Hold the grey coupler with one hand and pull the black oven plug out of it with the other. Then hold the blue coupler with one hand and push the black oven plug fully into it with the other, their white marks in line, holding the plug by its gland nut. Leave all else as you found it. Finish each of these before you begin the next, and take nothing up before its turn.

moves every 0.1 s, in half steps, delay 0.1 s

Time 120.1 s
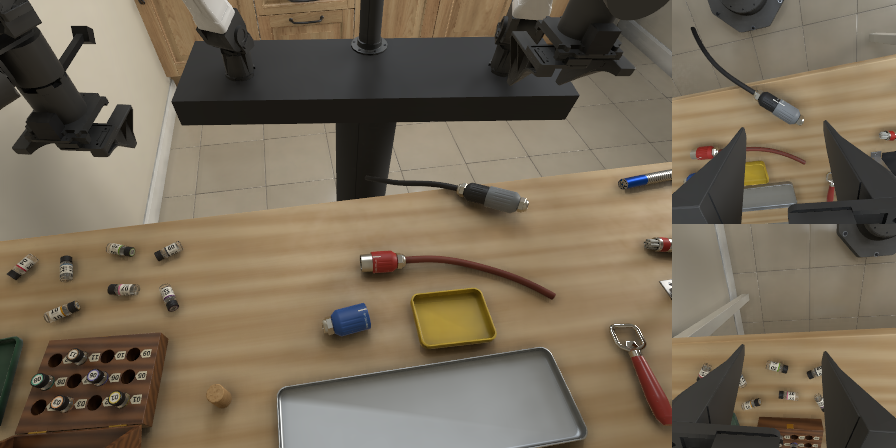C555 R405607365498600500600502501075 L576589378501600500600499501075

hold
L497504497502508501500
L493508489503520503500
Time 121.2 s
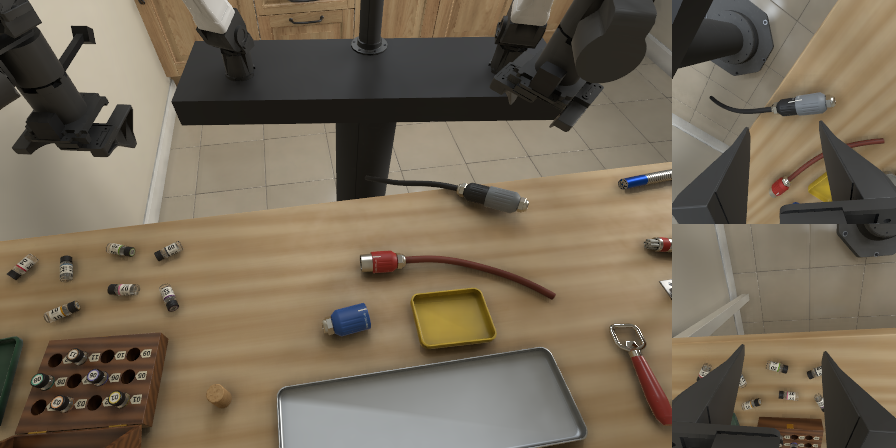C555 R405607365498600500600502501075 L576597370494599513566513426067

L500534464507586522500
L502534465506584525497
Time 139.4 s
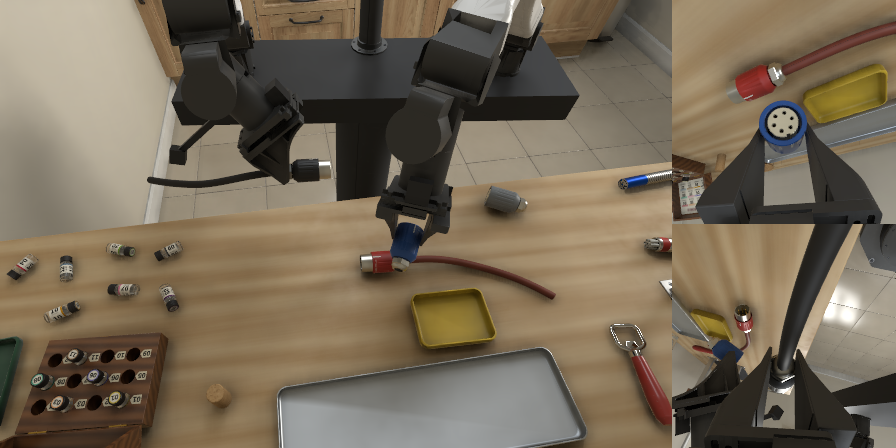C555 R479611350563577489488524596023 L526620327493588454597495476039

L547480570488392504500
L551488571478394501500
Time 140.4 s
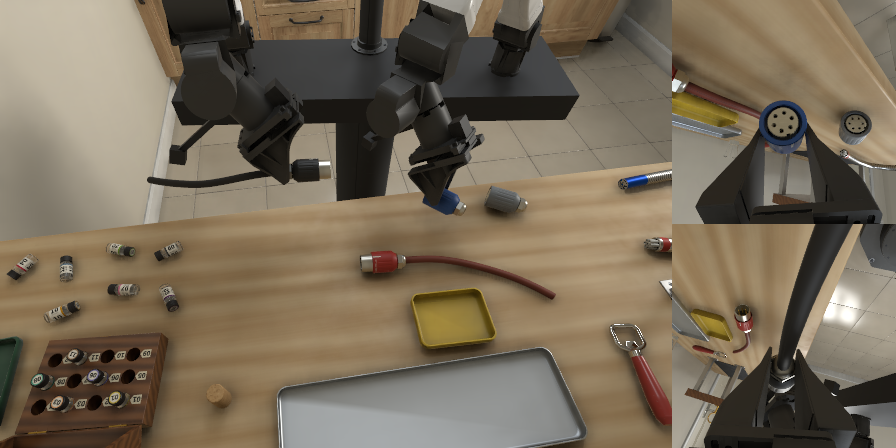C555 R479611350563577488488524596023 L543629352550572452557515581039

L506542500
L504532499
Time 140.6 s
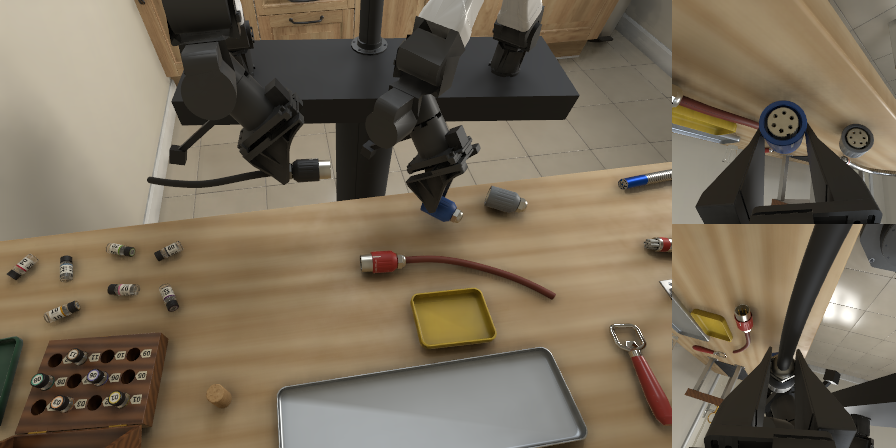C555 R479611350563577488488524596023 L543634352550572452557515581039

L503524499
L504520499
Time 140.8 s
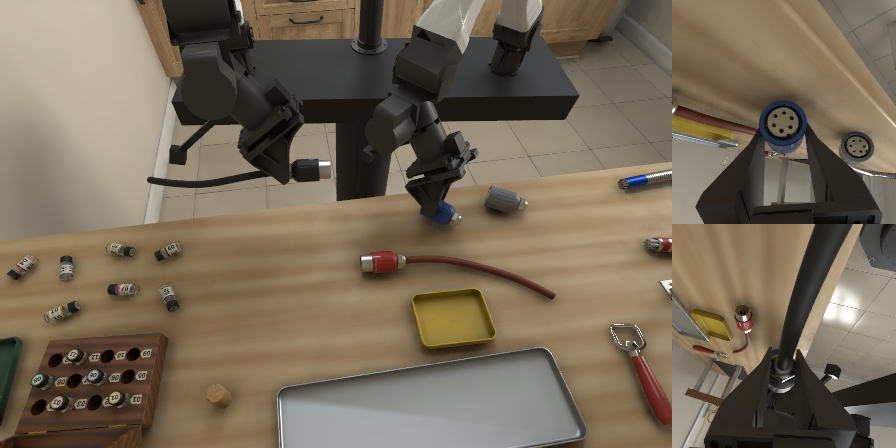C555 R479611350563577488488524596023 L543636353550572452557514581039

L505516498
L505512498499500497521
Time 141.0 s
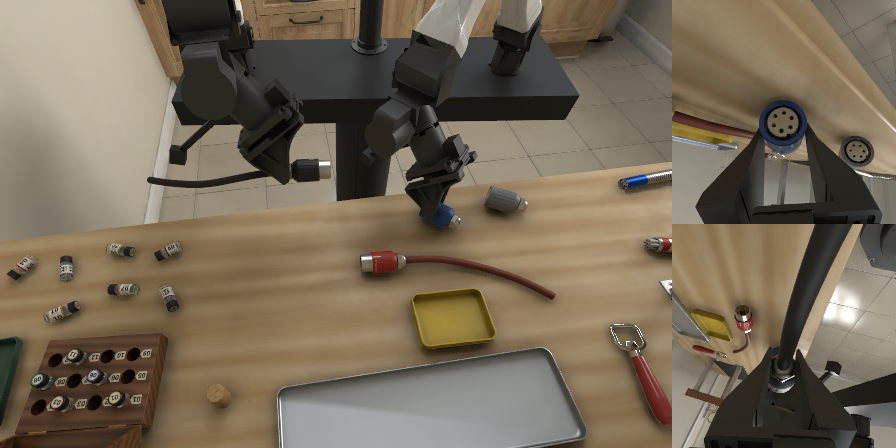C555 R479611350563577488488524596023 L544638353550572452557514581039

hold
L503512503503500497500
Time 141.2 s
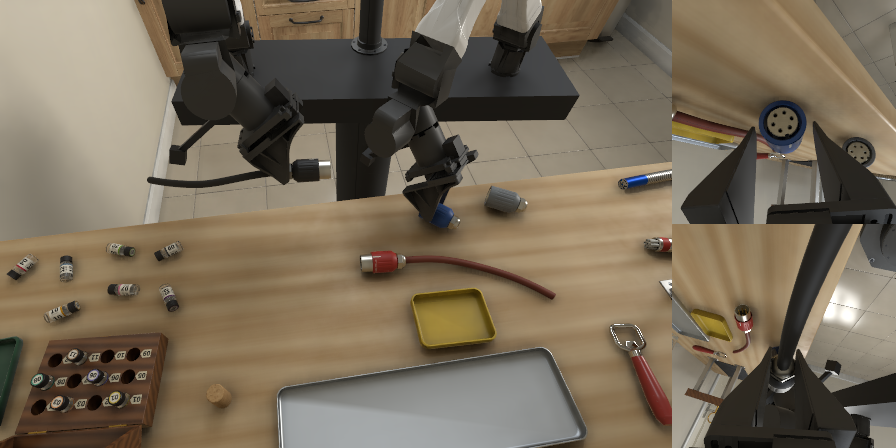C555 R479611350563577488488524596023 L544638352550572452557515581060

L505510498514500503500
L505508491529500513500
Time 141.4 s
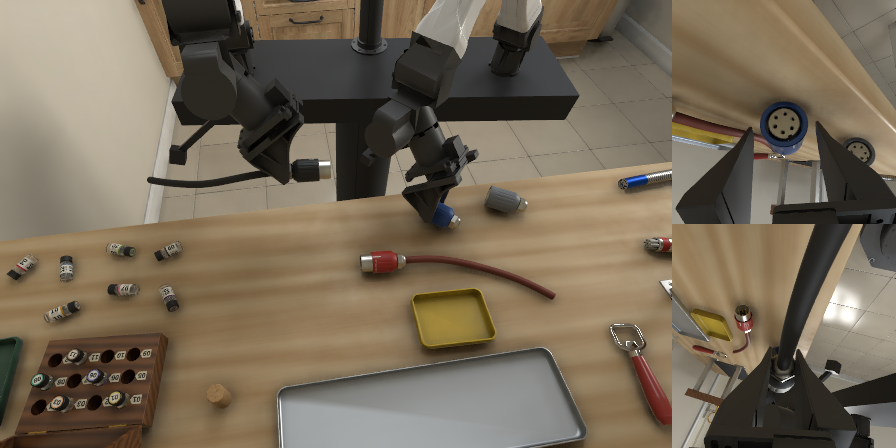C555 R479611350563577488488524596023 L544638352550572453557514581060

L507506488554500528500
L508508490570500540500
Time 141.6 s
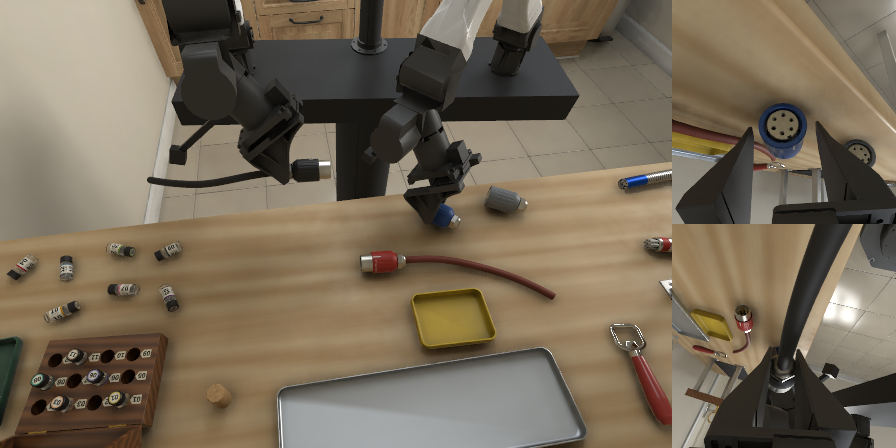C555 R479611350563577488488524596023 L544639352544583466556505583060

L510510495576502553500
L511512500573502563500
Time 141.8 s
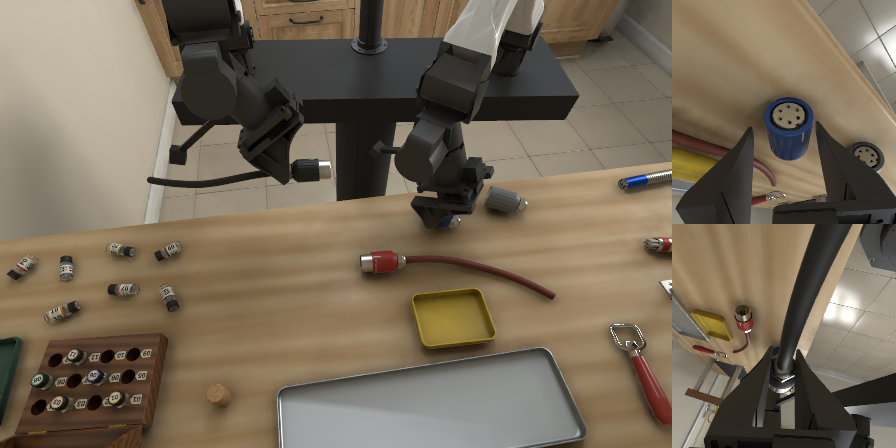C555 R479611350563577488488524596023 L545639351529595488556493582060

L508510501563502572500
L507508498553498577500
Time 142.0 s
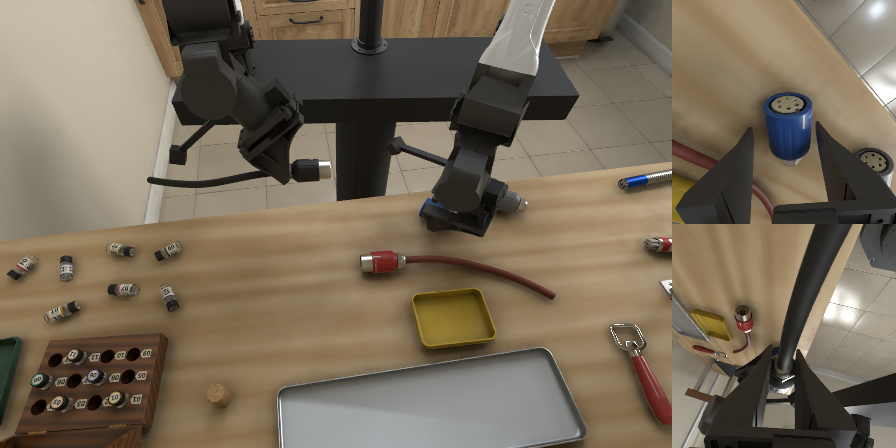C555 R479611350563577488488524596023 L546640351514599504558488581060

L506504496539496569500
L505502493525494556500
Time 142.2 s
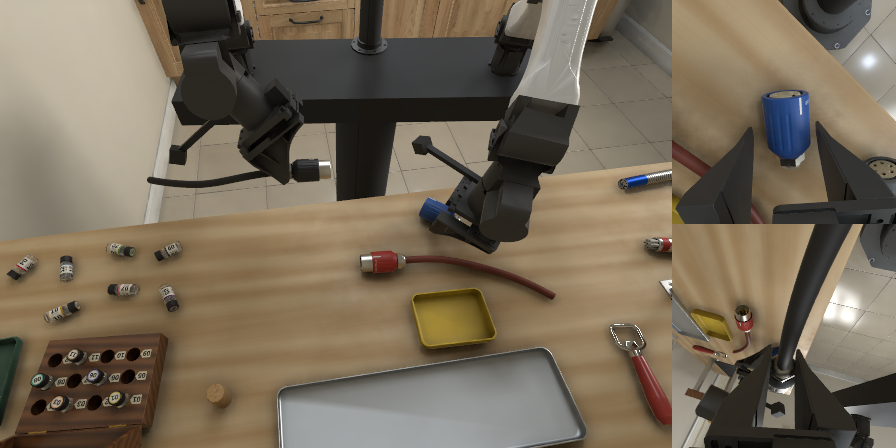C555 R479611350563577488488524596023 L546640351489597521560490579060

L506502494511496534500
L503504497505498515500
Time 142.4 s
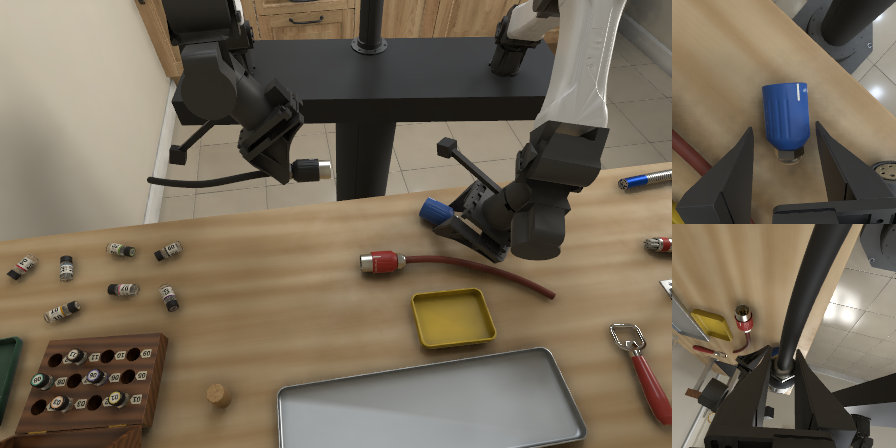C555 R479611350563577488488524596023 L546640351472592527560495580060

hold
hold
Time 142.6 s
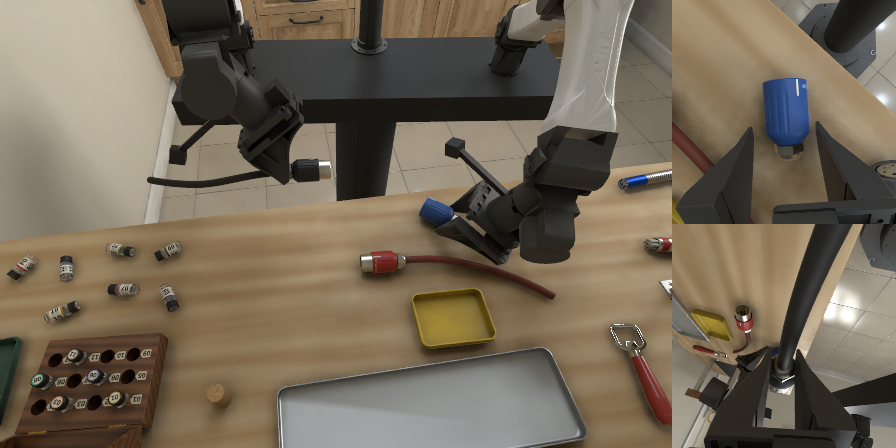C555 R479611350563577488488524596023 L546640350471592527559496580060

L493514514505504504496
L485520524508506507492
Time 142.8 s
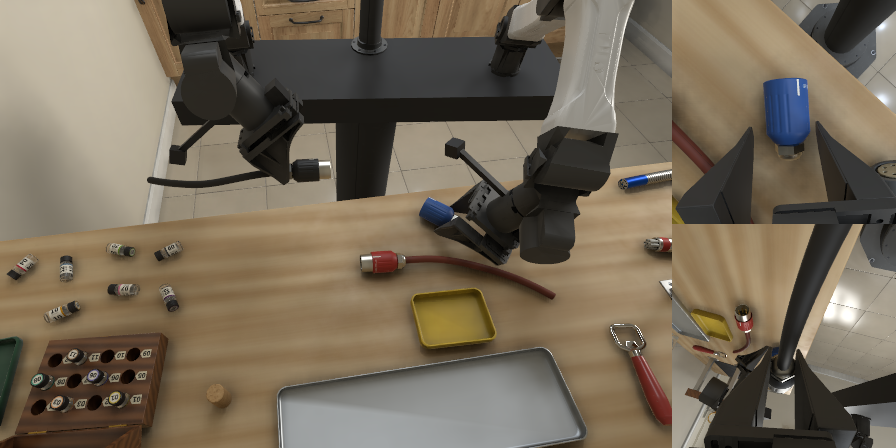C555 R479611350563577488488524596023 L546640350470592527560496580056

L483524528509506510500
L484522526509506510500
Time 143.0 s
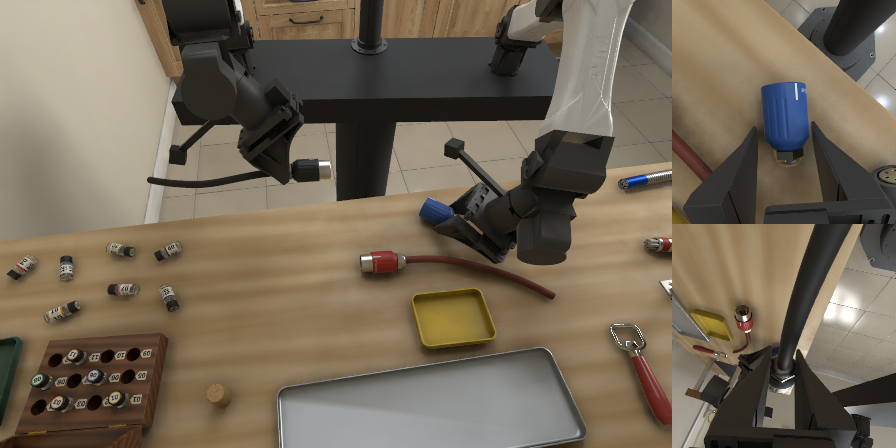C555 R479611350563577488488524596023 L545641352469591529561496579052

L488518521
hold
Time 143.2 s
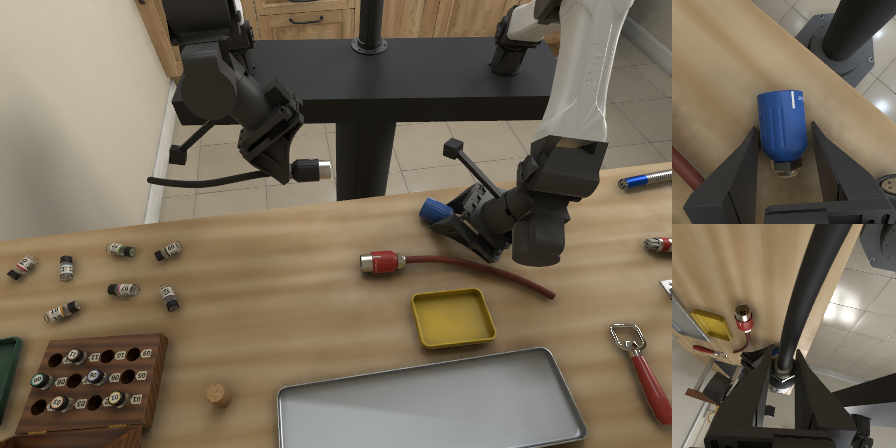C555 R479611350563577488488524596023 L544642353467589531562496578052

hold
hold
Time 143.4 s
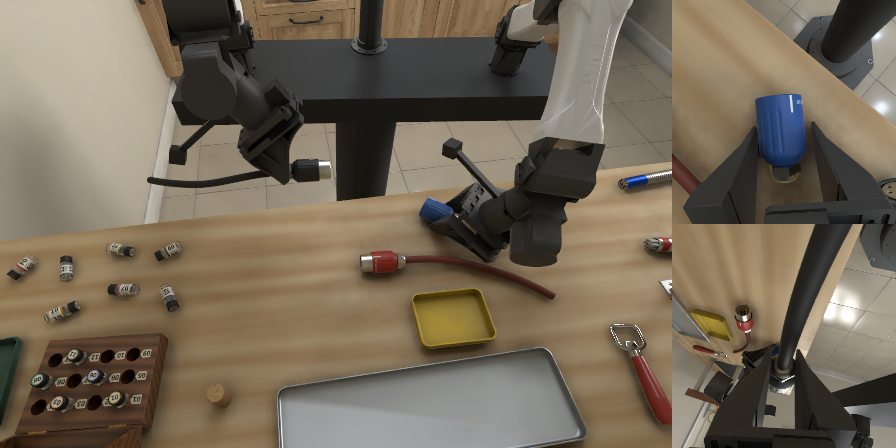C555 R479611350563577488488524596023 L544642354467589531562496578052

L497512509504502501460
L497512509504502501460
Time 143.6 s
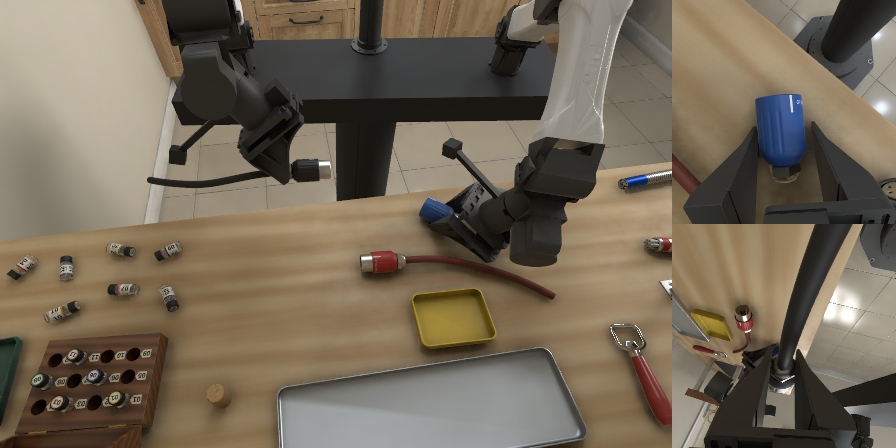C555 R479611350563577488488524596023 L544642354467589531562495578048

L497512509504502501461
hold
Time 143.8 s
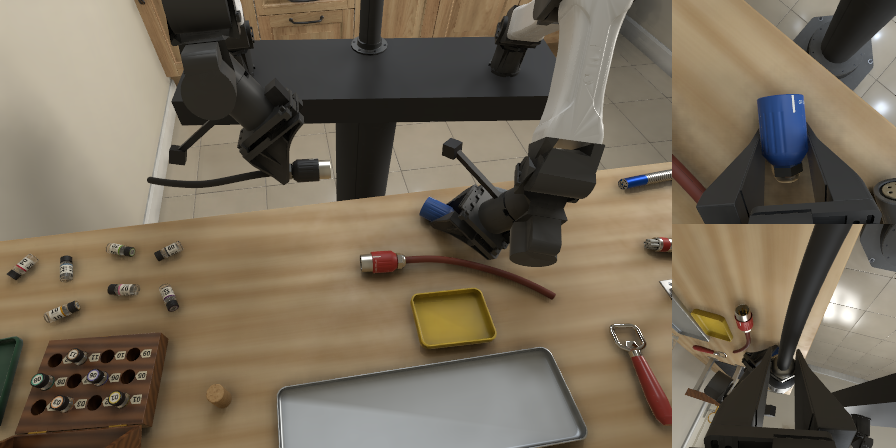C555 R479611350563577488488524596023 L544642354467589531562495578039

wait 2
L494480500499502504500
R508492490 L491448495496502505500
R519494494499496496500 L498418493499494504500
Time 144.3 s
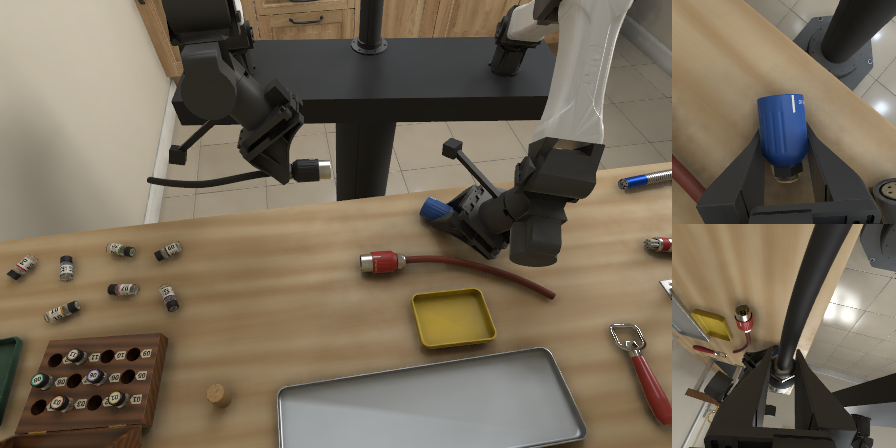C555 R479611350563577489488524596023 L544641354467589532562495578039

R536496496506496496500 L505394493500484500500
R568500501513494494500 L514392503508468495500
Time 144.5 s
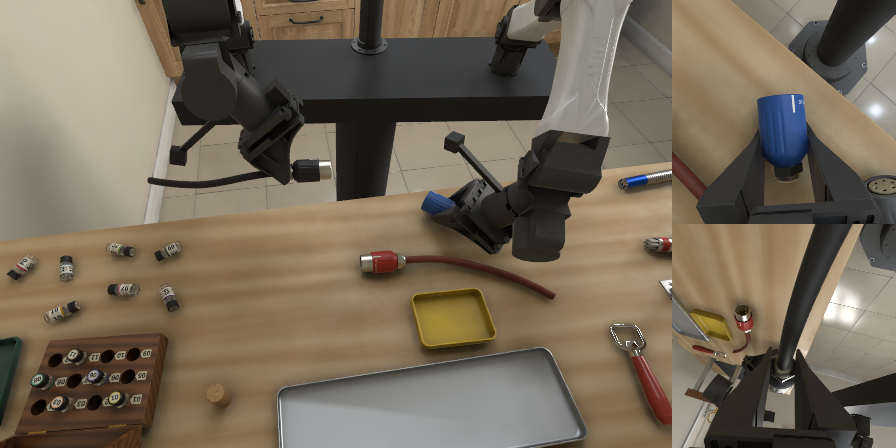C555 R480611350563577490488523597023 L545637355467589533560493579039

R598502506520492490500 L527404514519452490500
R617504512525492490500 L539424527528440487500
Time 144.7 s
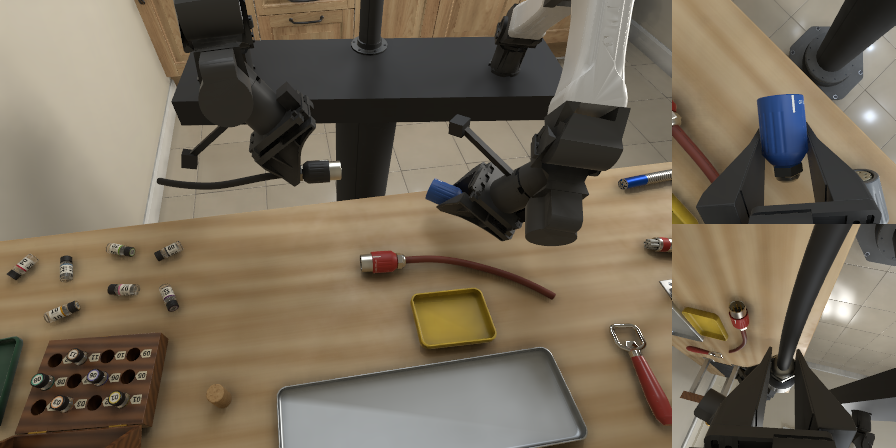C555 R488612351564577497486516598023 L547626355466589532548487587039

R624506515529492489500 L543436533535436485500
R630506517531490490500 L540440536538434484500
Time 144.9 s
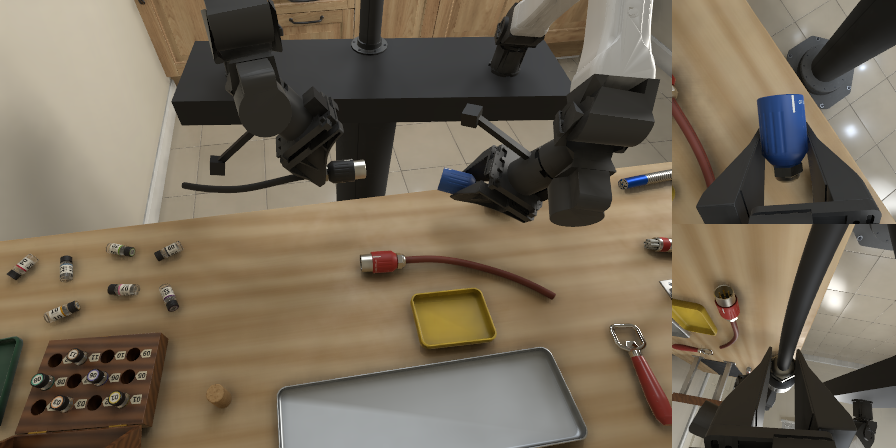C555 R496613352565576503484510598023 L550623357465588533534479592039

R630508517533490491500 L537438533535434485500
R622506521528492493500 L528442527528442487500
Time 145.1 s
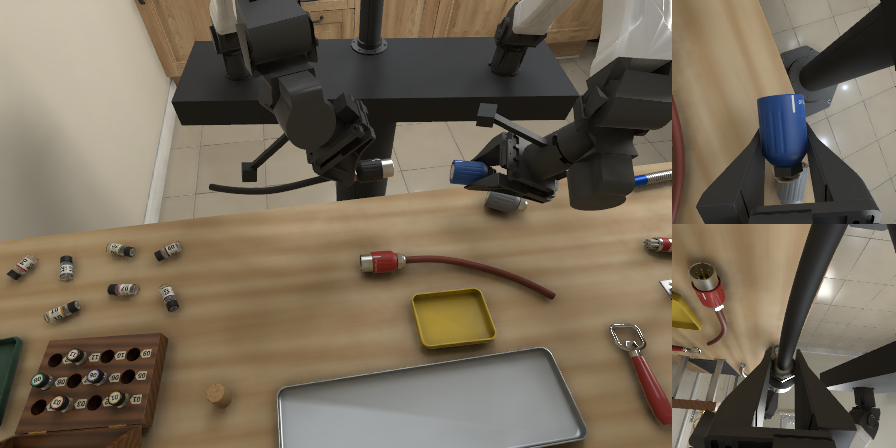C555 R507614353567573512482501598023 L555619360464586536512466593039

R613502522522494493500 L522450521520454490500
R598496518 L512464515514472497500
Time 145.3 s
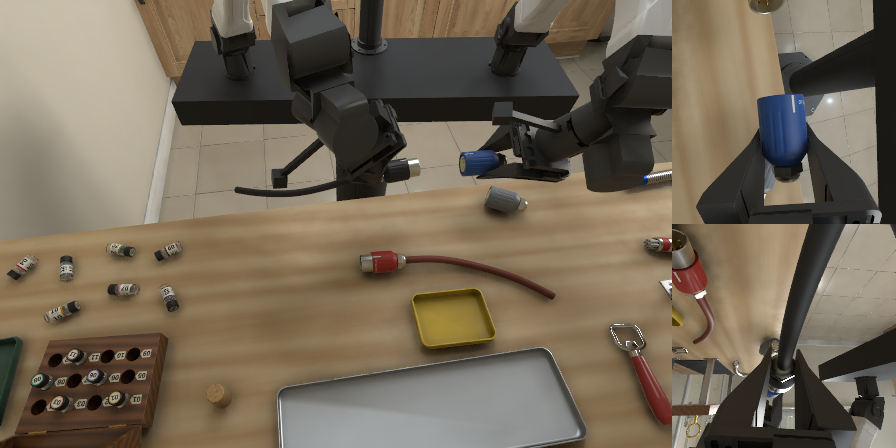C555 R517615355567571519479493598023 L558615362463585537494458591039

R584492509 L505476510508484501500
R564490506501500496500
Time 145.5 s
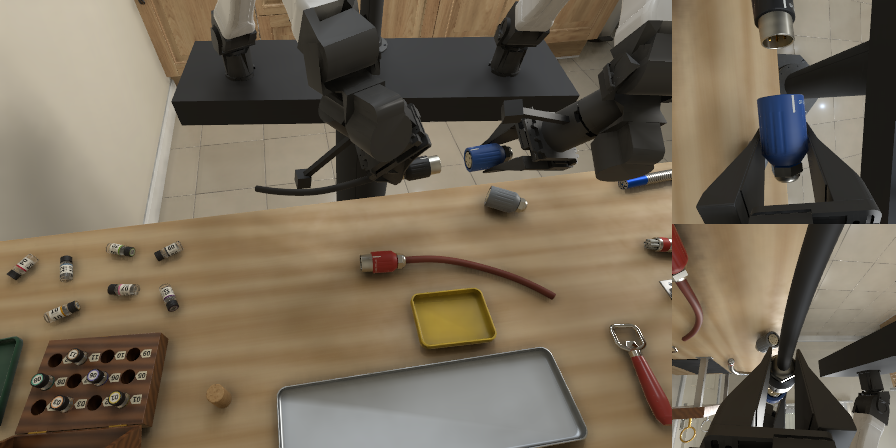C555 R525615356568570522479490597023 L559613363462585537487455588039

R546490502
R527492501
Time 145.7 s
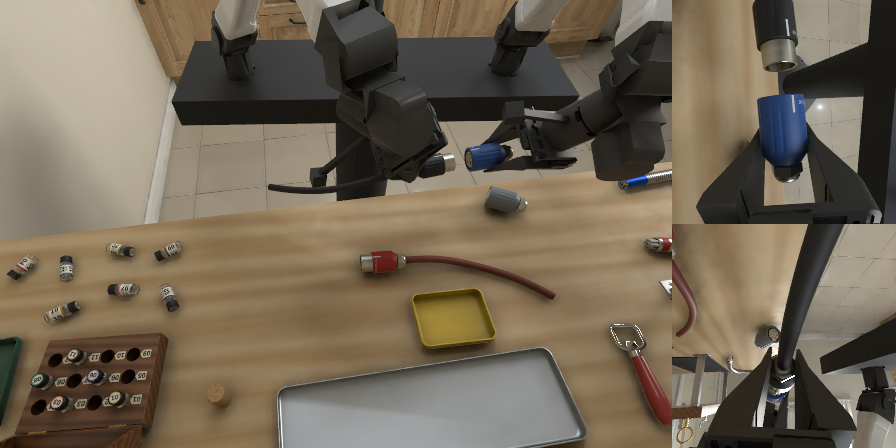C555 R530615357568570522478490597023 L559614363462584537486454588039

R518494498
hold
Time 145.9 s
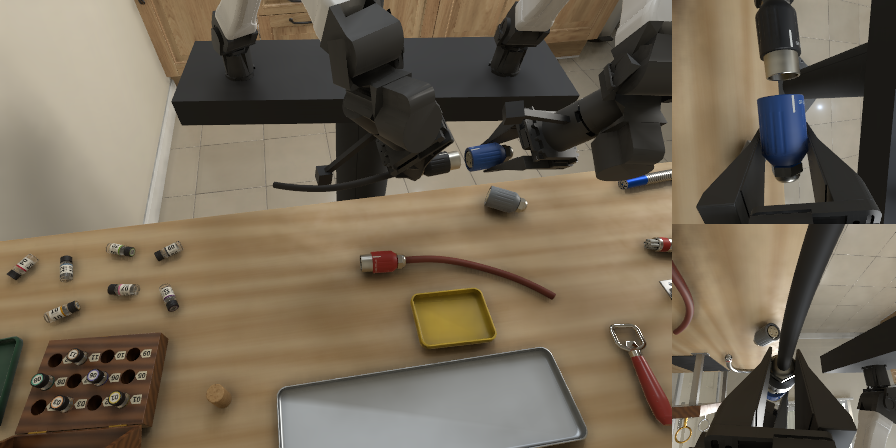C555 R532615357568570523478490597023 L559614363462584538486454588039

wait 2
R516500497501502496500
R521504501506504496500
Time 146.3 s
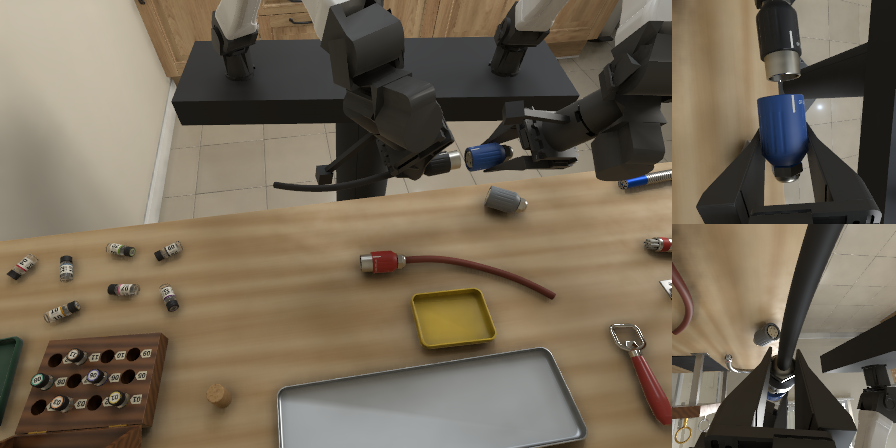C555 R532615358568569523478489597023 L559614363462584538486454588039

R526498499504504495500
R527490495499504496500
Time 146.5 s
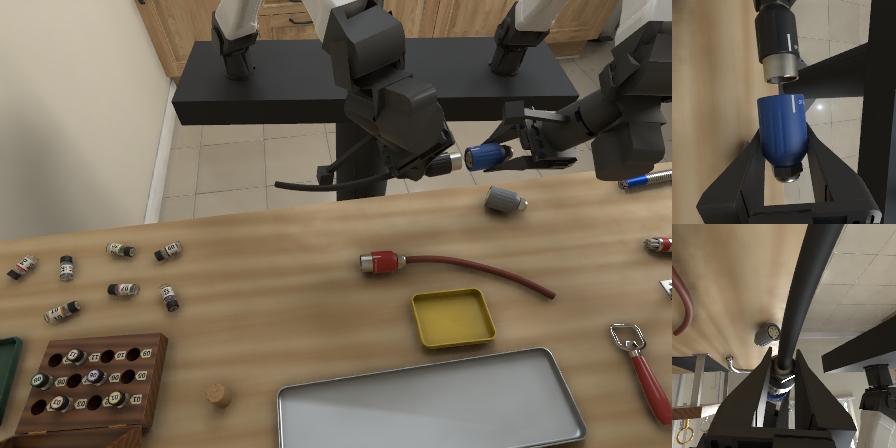C555 R533616358569569523480488597023 L559614363462584538486454588039

R524486492496502494500
hold
